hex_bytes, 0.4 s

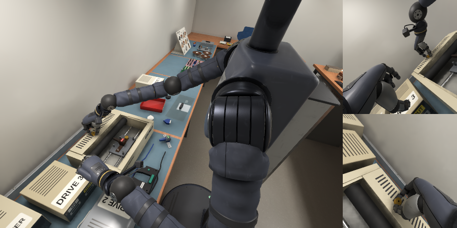R -343 645 581, 0 100 0, -100 0 0, 5, tips 15 33 125, 15 63 125, 7 45 63, -10 42 56, -22 42 51. L -254 584 339, -51 82 25, 64 56 -52, 40, tips 15 -9 124, 15 -84 126, 6 -44 74, -10 -40 66, -22 -39 60. Base. Camera 764, 6 63 77, 100 -10 0

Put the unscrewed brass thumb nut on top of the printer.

8037F9810800800800FFF800800800800800800800800800800800800800800800800800800800800800972800800800800800800800800800800800800800800800800800800
